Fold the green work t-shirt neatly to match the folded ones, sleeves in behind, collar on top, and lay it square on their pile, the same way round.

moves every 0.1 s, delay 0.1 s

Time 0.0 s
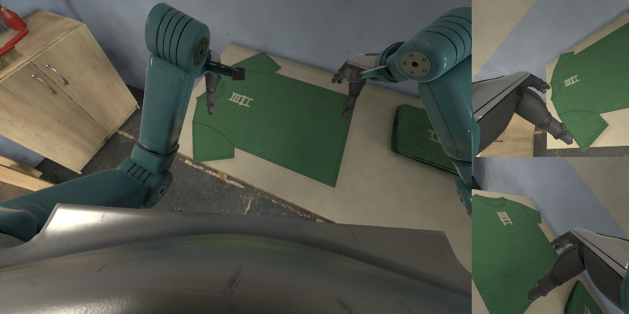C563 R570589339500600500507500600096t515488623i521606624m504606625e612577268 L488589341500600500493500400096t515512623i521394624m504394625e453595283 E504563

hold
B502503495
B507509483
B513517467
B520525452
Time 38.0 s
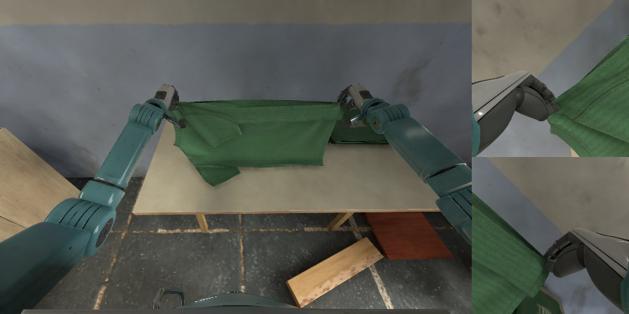C548 R601598403500576564500436576000t512542622i522556625m504559627e606575282 L445598402500577564500564423000t516458622i520443625m505443625e426591284 E500549

R499500490 L497499490e494506492 B510498500
R498500488 L497500489e494507491 B511498500
R497500488 L497500488e494507491 B512498500
R498500488 L497500487500499500500e494507490 B512498500
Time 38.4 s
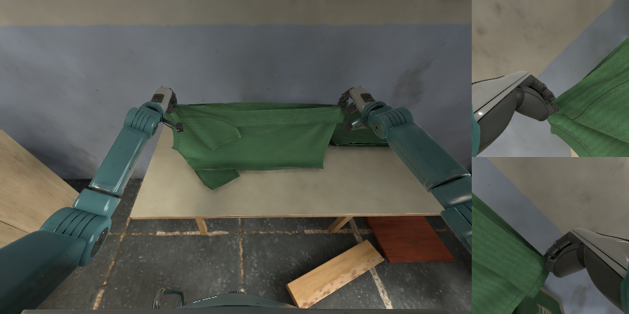C548 R600598398500576564500436576000t512542622i522556625m504559627e608578277 L444598397500577564500564423000t516458622i520443625m505443625e424594280 E500549

R498500487 L497500486 B513497500
R497500485 L497500486 B514497500
R497500485e508503487 L497500486 B514497500
R497500485e508503486 L496500485 B514497499
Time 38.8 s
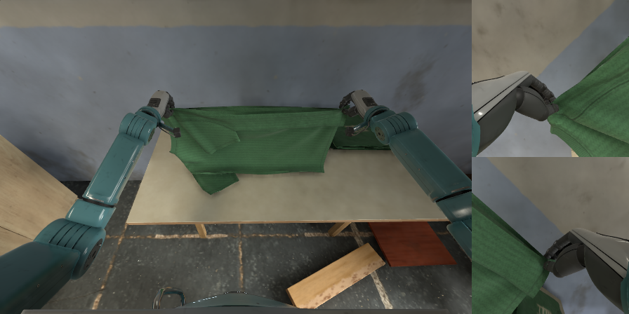C549 R599598392500576565500435576000t512542622i522556625m504559627e610581271 L443598391500576564500564424000t516458622i520443625m505443625e421597275 E500549

R497500484 L496500484 B515497499
R497500484 L497500484 B515497500
R497500485 L497500484 B516497500
R497500484 L496501483 B516497500
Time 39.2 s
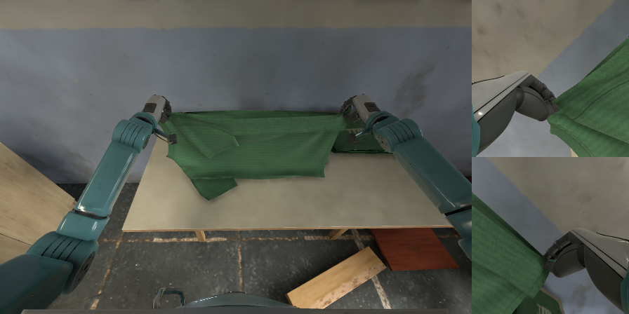C548 R598598385500576565500435576000t512542622i522556625m504559627e613584265 L442598384500576564500564424000t516458622i520443625m505443625e418600269 E500549

R497500483 L496500483 B516497500
R497500482 L496500483 B516497500
R497500483 L496500483 B517497500
R497500483 L496500483 B517497500
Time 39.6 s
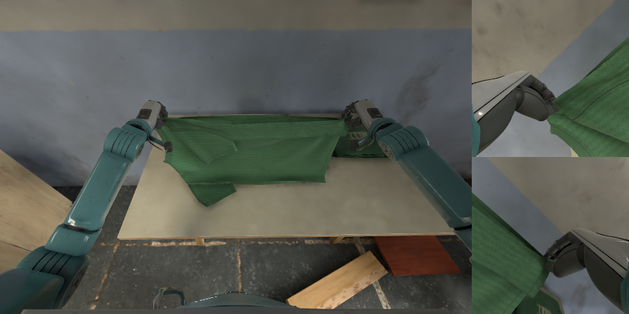C548 R596598378500576565500435576000t512542622i522556625m504559627e614586259 L440598377500576564500564424000t516458622i520443625m505443625e415602264 E500549

R497500483 L496500483 B517497500
R497500483 L496500482 B516497500
R497500483 L496500482 B516497500
R497500483 L496500483 B516496500
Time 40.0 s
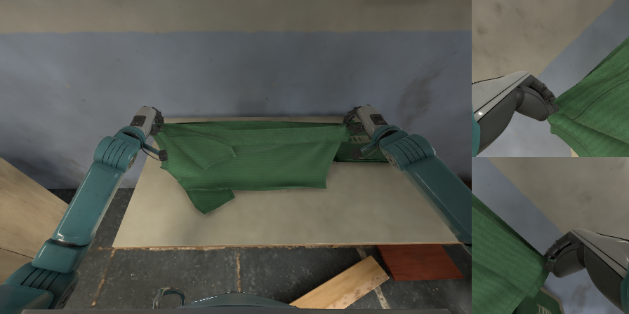C548 R595598371500576565500435576000t512542622i522556625m504559627e616587253 L439598369500576565500565424000t516458622i520443625m505443625e413604257 E500549

R497500483 L497500483 B516496500
R497501483 L497500484 B516497500
R497500483 L496500484 B516497500
R496499484 L496500484 B516497500
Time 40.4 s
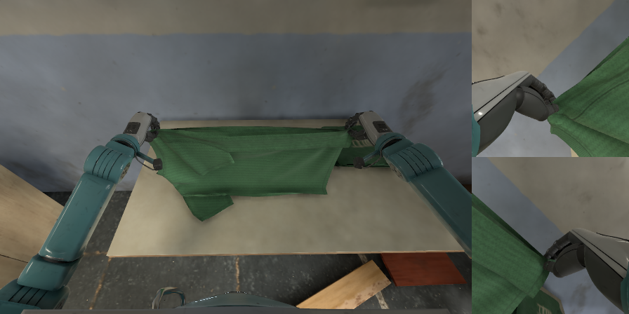C548 R593598365500576565500435576000t512542622i522556625m504559627e616588247 L437598363500576564500564424000t516458622i520443625m505443625e411605251 E500549

R497500485 L497500484 B515497500
R498500485 L497499485 B514497499
R497500485 L496500485 B514497499
R497499486 L497500485 B514498500
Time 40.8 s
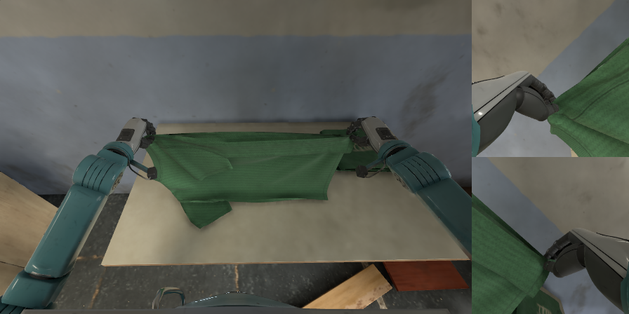C548 R592598357500576565500435576000t512542622i522556625m504559627e618589240 L436598356500576564500564424000t516458622i520443625m505443625e408605245 E500549

R497500487 L497500486 B513498500
R497500488 L497500487 B512498500
R498500487 L497500487e493498489 B512498500
R499500488 L497500488 B511498500
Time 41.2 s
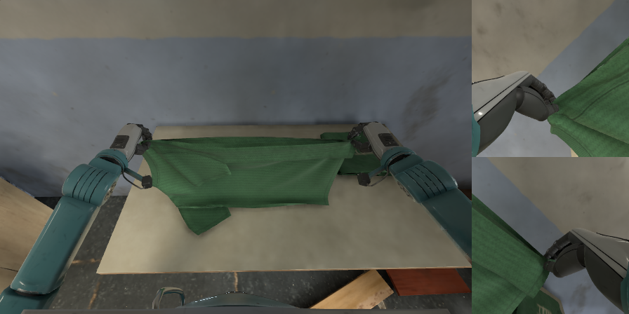C548 R591598353500576565500435576000t512542622i522556625m504559627e618589236 L435598351500576564500564424000t516458622i520443625m505443625e407605240 E500549

R498500490e505496491 L497500490 B510498500
R498500490e504496492 L498500490 B510498500
R498500490e502498492 L498499491 B509498500
R499500492500499500500e500499492 L498500492 B508498500
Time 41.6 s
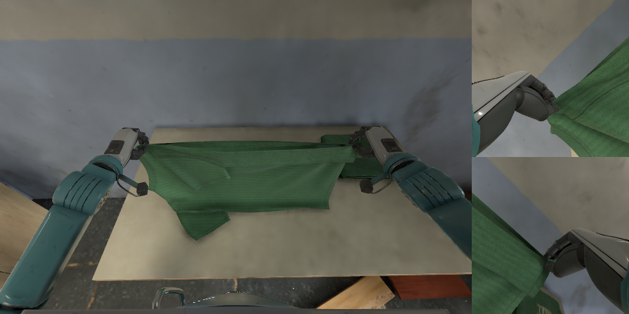C548 R590598347500576565500435576000t512542622i522556625m504559627e619588232 L434598346500576564500564424000t516458622i520443625m505443625e405605235 E500549

R499500493 L498500492 B507498500
R499500493 L499500493 B506499500
R499500494 L499500494 B505499500
R499499495 L498500495 B505499500
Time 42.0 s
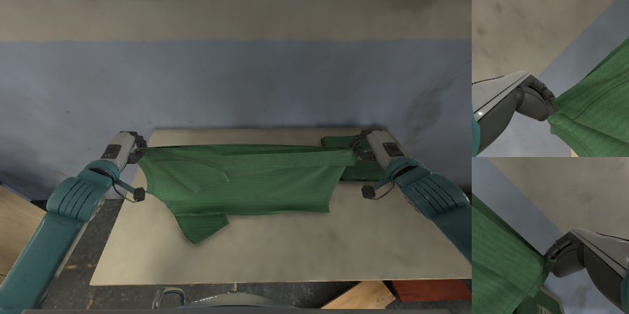C548 R589598345500576565499435576000t513542622i522556625m504559627e619588229 L433598343500576564500564424000t516458622i520443625m505443625e404604232 E500549

R500500496 L499500496 B504499500
R500500498 L500500498 B503500500
R500500498 L499500498
hold
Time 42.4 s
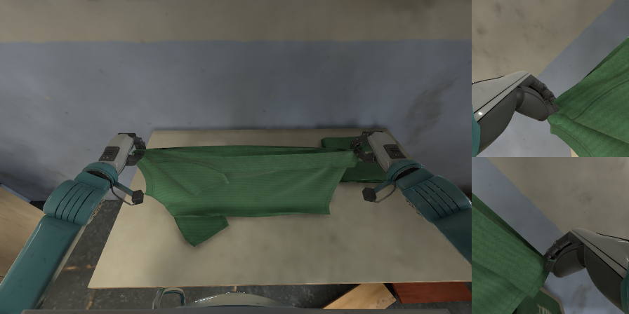C548 R589598344500576565499435576000t513542622i522556625m504559627e619588228 L433598342500577564500564423000t516458622i520443625m505443625e404604231 E500549

hold
hold
hold
L500500500
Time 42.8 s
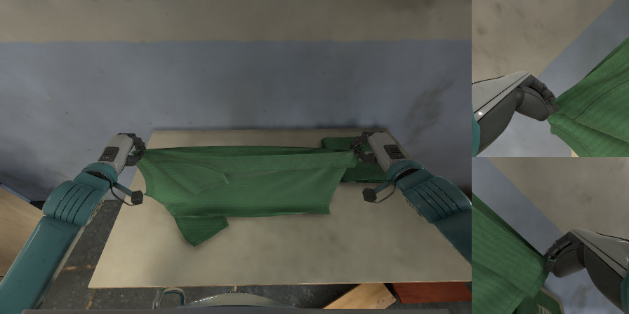C548 R589598343500576565499435576000t513542622i522556625m504559627e619588228 L433598342500577564500564423000t516458622i520443625m505443625e404604231 E500549

hold
hold
R500500500
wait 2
R500499500
